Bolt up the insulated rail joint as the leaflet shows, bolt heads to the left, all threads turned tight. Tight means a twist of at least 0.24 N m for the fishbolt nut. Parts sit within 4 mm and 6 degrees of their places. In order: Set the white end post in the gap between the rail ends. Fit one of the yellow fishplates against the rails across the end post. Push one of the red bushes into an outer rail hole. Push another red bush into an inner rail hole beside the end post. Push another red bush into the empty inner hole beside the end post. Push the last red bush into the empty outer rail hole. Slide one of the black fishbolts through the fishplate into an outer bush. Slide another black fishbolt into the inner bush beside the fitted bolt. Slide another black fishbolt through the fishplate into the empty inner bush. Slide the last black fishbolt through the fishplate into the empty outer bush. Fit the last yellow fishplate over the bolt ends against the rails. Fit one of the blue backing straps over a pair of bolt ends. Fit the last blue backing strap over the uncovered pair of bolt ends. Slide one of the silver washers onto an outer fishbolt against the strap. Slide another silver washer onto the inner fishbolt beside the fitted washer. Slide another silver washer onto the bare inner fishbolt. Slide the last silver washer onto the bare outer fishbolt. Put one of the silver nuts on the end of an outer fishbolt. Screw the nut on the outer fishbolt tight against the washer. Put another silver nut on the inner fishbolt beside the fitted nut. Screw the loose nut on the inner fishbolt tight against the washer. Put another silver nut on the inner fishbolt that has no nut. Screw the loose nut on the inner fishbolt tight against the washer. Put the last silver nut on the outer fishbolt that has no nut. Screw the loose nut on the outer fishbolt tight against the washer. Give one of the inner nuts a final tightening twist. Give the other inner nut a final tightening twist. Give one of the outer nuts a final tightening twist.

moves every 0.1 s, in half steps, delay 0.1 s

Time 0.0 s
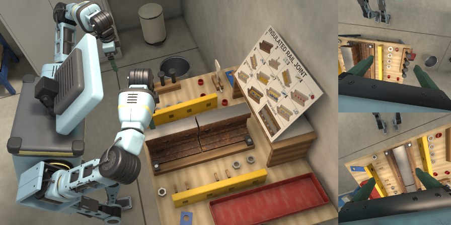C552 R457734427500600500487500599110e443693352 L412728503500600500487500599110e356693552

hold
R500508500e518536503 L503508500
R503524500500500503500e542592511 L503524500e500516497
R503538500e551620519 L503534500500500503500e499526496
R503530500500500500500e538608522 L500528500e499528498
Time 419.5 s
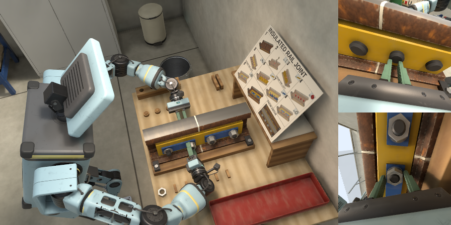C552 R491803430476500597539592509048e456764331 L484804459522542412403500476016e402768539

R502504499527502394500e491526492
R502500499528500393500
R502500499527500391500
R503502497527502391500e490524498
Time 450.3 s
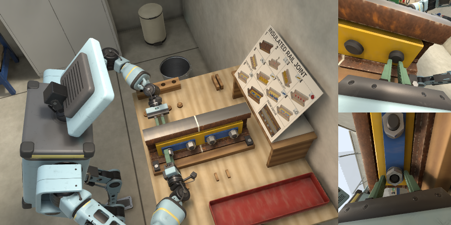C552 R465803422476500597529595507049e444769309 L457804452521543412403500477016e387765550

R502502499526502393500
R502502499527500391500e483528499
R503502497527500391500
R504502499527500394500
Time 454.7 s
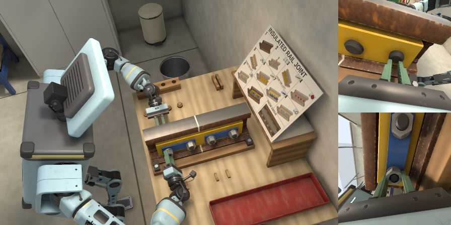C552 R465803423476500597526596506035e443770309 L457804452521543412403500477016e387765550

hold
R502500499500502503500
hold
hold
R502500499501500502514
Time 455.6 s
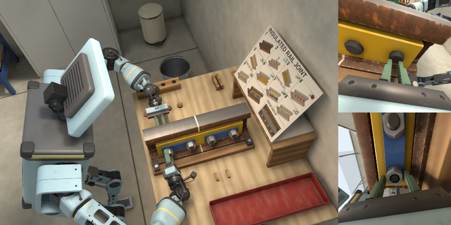C552 R465803423476500597530595507049e444769309 L457804452521543412403500477016e387765550

R502504496526500393500
R503502497526500393500
R503504500528500393500
R503502500528500393500e484530503
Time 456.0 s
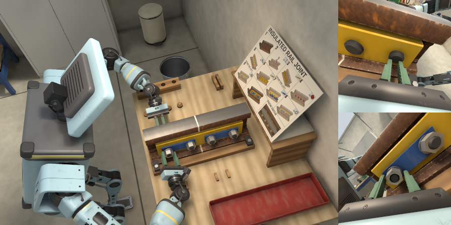C552 R465804423476500597588542521049e440775308 L457804452521543412403500477016e387765550

R504500499526502393500
R504500499526502393500
R502502499524500400480e484526503
R502500499517500437500
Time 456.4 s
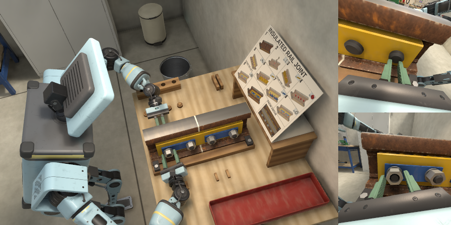C552 R466804423477500597589461522049e436782309 L457804452521543412403500477016e387765550

R502500499505500485500
R499502498490500540500
R496502498480500587500
R496500498474500607492e519468494
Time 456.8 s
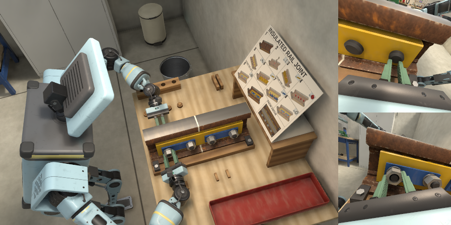C552 R466804423477500597591464522036e436783309 L457804452521543412403500477016e387764550

R496500498473500609500
R496498498473500609500
R496498498474500607500e517468501
R497498500476500609500
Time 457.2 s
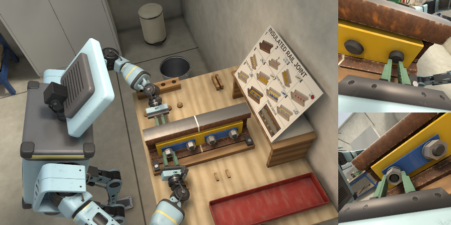C552 R465804423477501597587546521035e439777308 L457804452521543412403500477016e387765550

R499496498476500609500
R500496500474500607500
R500496500476500600507e518470505
R500498500484500564500
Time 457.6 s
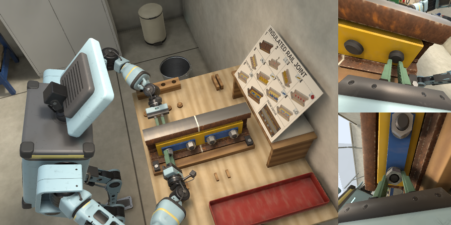C552 R465803423476500597526596506035e443770309 L457804452521543412403500477016e387765550

R500500500498500515513
R500500500511500458500
R502502499521502415500
R502504496525502395500e485526495
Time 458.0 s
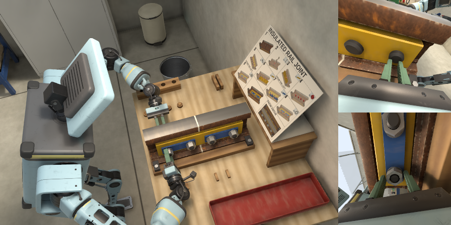C552 R465803423476500597529595507049e444769309 L457804452521543412403500477016e387765550

R502504496526500393500
R504502499527500391500
R503504500527500391500
R502502499526502393500e484528500
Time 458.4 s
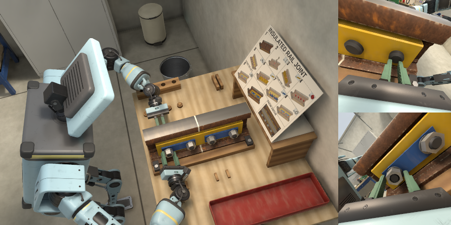C552 R465804423476500597589541522049e440776308 L457804452521543412403500477016e387765550

R503500497527502394500
R504500499527500394500
R504502499524500400481e486526505
R502500499516500436500
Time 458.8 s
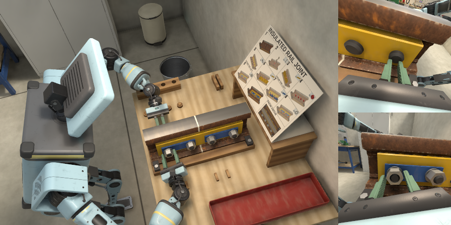C552 R465804423477500597589461522049e436782309 L457804452521543412403500477016e387765550

R502500499505500485500
R499502498492500542500
R496502498480500587500
R496500498474500607492e517468495
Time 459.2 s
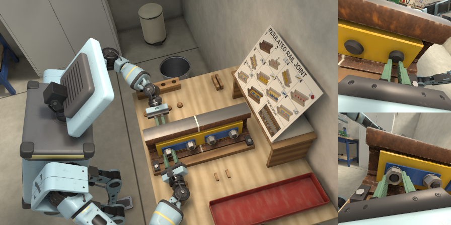C552 R466804423476500597591464522036e436783309 L457804452521543412403500477016e387765550

R496500498474500610500
R496498498476500609500
R497498500474500607500e518470500
R497496500474500607500
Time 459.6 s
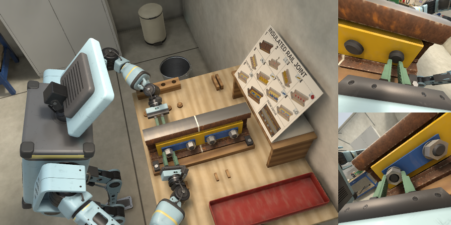C552 R465804423476500597586546521036e439777309 L457804452521543412403500477016e387765550

R497496500474500607500
R500496500474500607500e518468505
R500496500476500600500
R500498500486502563500
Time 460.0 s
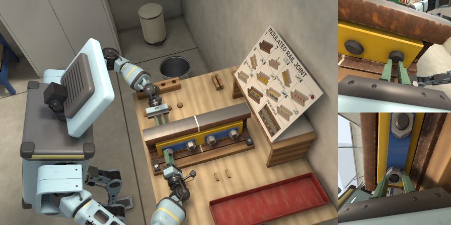C552 R465803423476500597526596506035e443770309 L457804452521543412403500477016e387765550

R500500500496502522500
hold
hold
R501500502500500500514
R500500500502500493500
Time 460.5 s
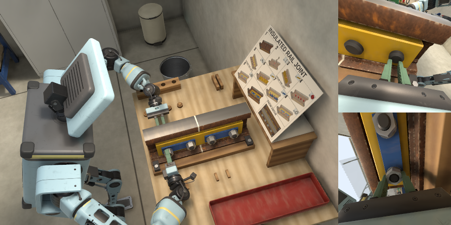C552 R464803423476500597507600502035e444768309 L457804452521543412403500477016e387765550

R500502500511502455500
R502502499521502415500e488522495
R503502497527500397500
R503502497526500393500
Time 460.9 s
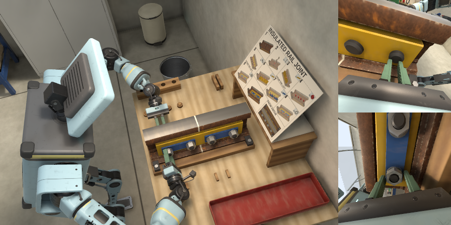C552 R464803423477500597539592509049e443771309 L457804452521543412403500477016e387765550

R502504499527502391500e482530497
R503502497527502391500
R503502497526500393500
R503502497526500393500
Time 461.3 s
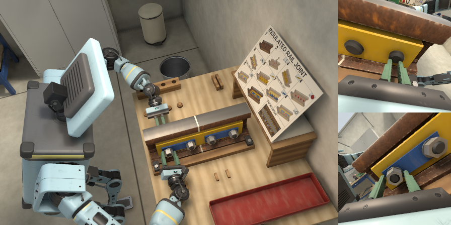C552 R465804423477500597592531522049e439777308 L457804452521543412403500477016e387765550

R504500499527500394500e486528505
R504500499525500401480
R503500500516500436500
R500502500505500485500
